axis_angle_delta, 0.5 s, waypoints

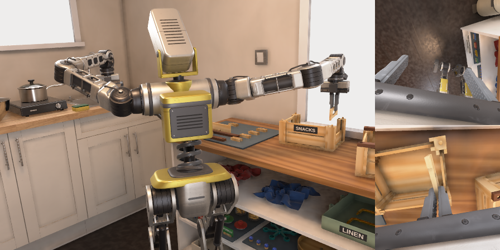R 79 -709 180, -1 0 -100, -74 -67 0, 6. L 463 275 251, 0 0 -100, 0 -100 0, 110. Base. Camera -1210 226 509, 95 -19 -25, -21 -98 -6

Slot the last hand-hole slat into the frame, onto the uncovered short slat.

right position: -1.4 -1.3 -1.0; rotation: 0.03 0.01 -1.00 4.1; gripper: 0.0
left position: 0.0 0.0 0.0
base: 0.0 0.0 0.0
